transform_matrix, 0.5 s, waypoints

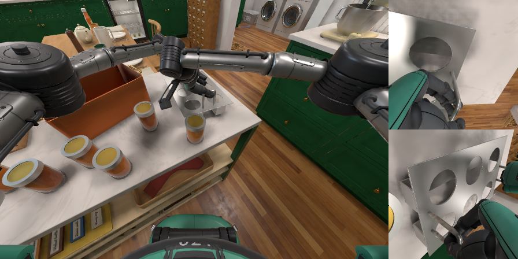R 543 -59 116, 11 -81 -57, 78 43 -46, 0, tips 12 44 123, 19 50 125, 5 52 124, -10 43 56, -22 41 51. L 807 52 115, 95 -28 -14, 16 7 98, 12, tips 15 -33 125, 23 -59 126, 6 -60 126, -10 -40 66, -21 -39 60. Base. Head 0 43. Camera 151 0 417, 61 0 -79, 0 -100 0
right matrix: -0.620 0.777 0.110 0.543 0.395 0.430 -0.811 -0.059 -0.678 -0.459 -0.574 0.116; gripper: 0.000; thumb: 0.012 0.044 0.123; index: 0.019 0.050 0.125; middle: 0.005 0.052 0.124; ring: -0.010 0.043 0.056; little: -0.022 0.041 0.051
left matrix: 0.263 0.161 0.951 0.807 0.958 0.073 -0.277 0.052 -0.114 0.984 -0.135 0.115; gripper: 0.012; thumb: 0.015 -0.033 0.125; index: 0.023 -0.059 0.126; middle: 0.006 -0.060 0.126; ring: -0.010 -0.040 0.066; little: -0.021 -0.039 0.060
base: 0.000 0.000 0.000
head: 0.002 0.752

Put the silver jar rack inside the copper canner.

right matrix: -0.619 0.778 0.111 0.543 0.394 0.430 -0.812 -0.058 -0.679 -0.459 -0.573 0.117; thumb: 0.018 0.064 0.114; index: 0.019 0.037 0.119; middle: 0.005 0.043 0.119; little: -0.021 0.041 0.051
left matrix: 0.263 0.158 0.952 0.806 0.958 0.073 -0.277 0.053 -0.113 0.985 -0.132 0.115; gripper: 0.000; thumb: 0.016 -0.045 0.122; index: 0.023 -0.048 0.124; middle: 0.006 -0.052 0.124; little: -0.021 -0.038 0.060
